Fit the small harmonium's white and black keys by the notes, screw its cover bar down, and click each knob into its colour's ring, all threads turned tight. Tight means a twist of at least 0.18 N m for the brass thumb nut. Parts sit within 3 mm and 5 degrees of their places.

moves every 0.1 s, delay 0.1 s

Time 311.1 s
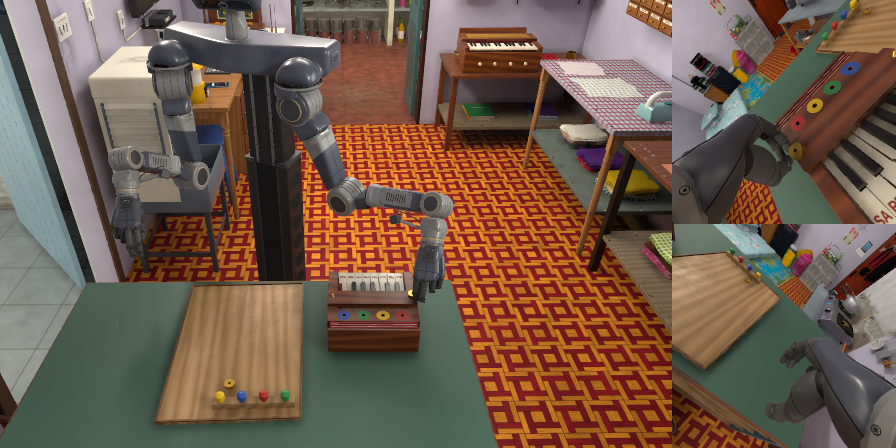C535 R363727551500600500511500401064t515507625i524586625m506586625r490540566l478539559e382719635 L554742514502600499525500597001t516458621i523439625m506444623r490457556l478458551e507711587

hold
L499498504
L499494504
L499490504501500502500
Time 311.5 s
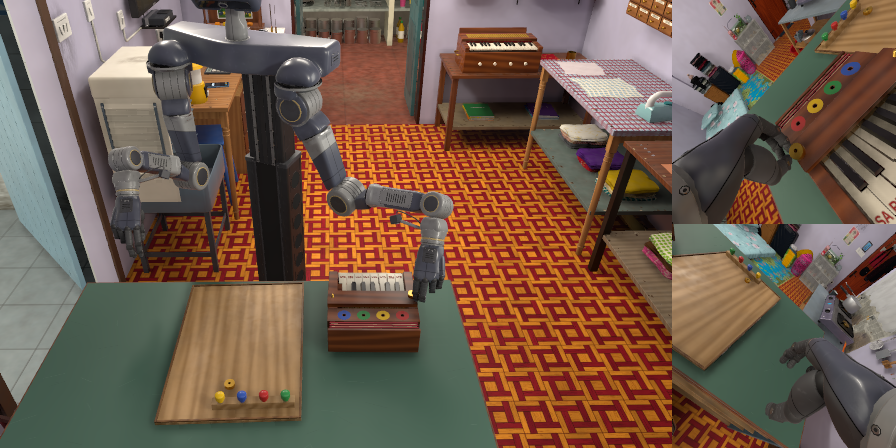C535 R363727551500600500511500401064t515507625i524586625m506586625r490540566l478539559e382719635 L554742514502600499525500597000t515457621i523440625m506445623r490457556l478458551e507711587

L499488504501500503500
L500489504
L500493503m500501500
Lt500500501
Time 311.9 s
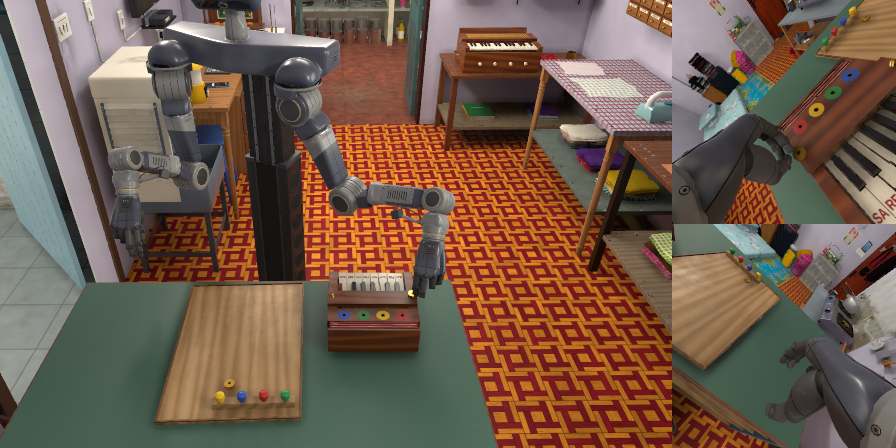C535 R363727551500600500511500401064t515507625i524586625m506586625r490540566l478539559e382719635 L554738515500600500525500597000t516456621i523444624m506445623r490457556l478458551e508710587

L501498501500499501500t500499500i500502500r499500501l501500501
Lt500507503i501497502m500499502r500502508l501502507
Lt500503503i501500502m500501502r500502510l501503509
L499499501i500502501m500502501
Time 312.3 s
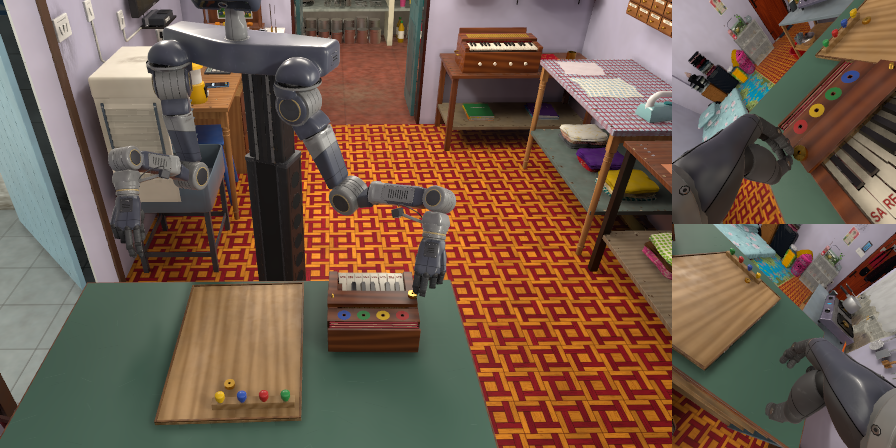C535 R363727551500600500511500401064t515507625i524586625m506586625r490540566l478539559e382719635 L554738515499600500525500597000t515460623i524444625m506445624r490459561l479460555e509710586

Lt500497501i500505500m500504501
Lt500509500i500492500m500490500
Lt500516500i500483500m500483500
Lm500484500
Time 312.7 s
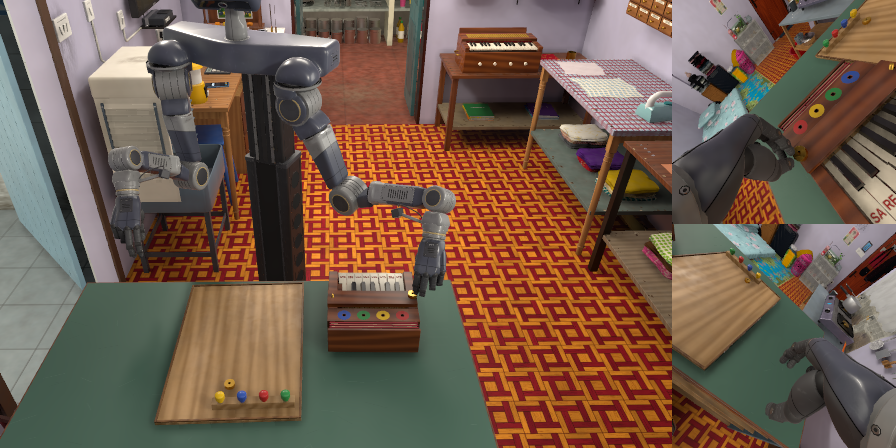C535 R363727551500600500511500401064t515507625i524586625m506586625r490540566l478539559e382719635 L554738515499600500524500597006t515464625i524443626m506442625r490459566l479461560e509710586

hold
hold
hold
hold
hold
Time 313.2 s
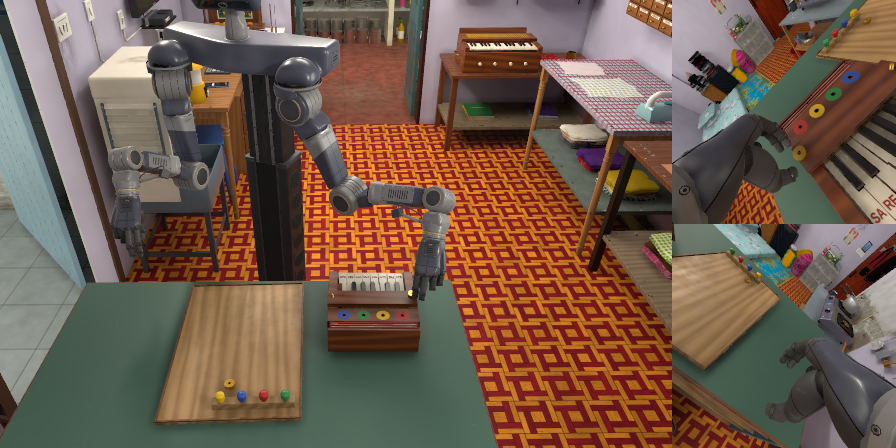C535 R363727551500600500511500401064t515507625i524586625m506586625r490540566l478539559e382719635 L554738515499600500524500597031t515476625i524430626m506430626r490459566l479461560e509710586

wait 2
L496500502
L492501503
L491501503
L491501503
L493504502
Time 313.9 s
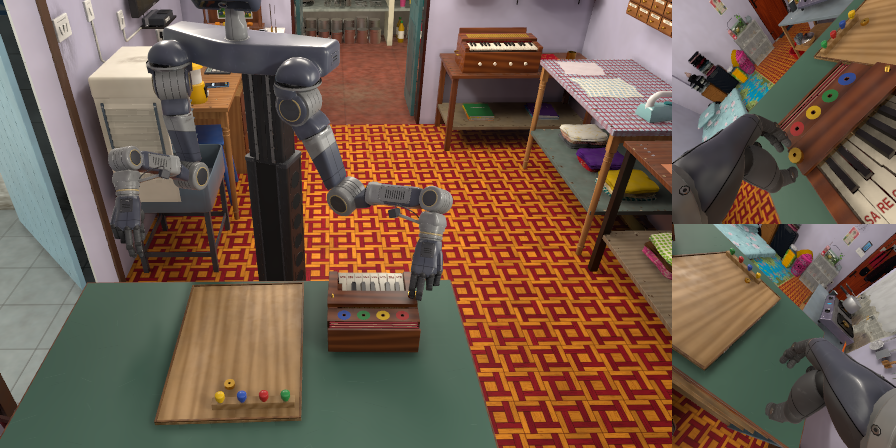C535 R363727551500600500511500401064t515507625i524586625m506586625r490540566l478539559e382719635 L552738515499600500524500597031t515476625i524430626m506430626r490459566l479461560e507711587

L496506502
L498507502
L499507502
hold
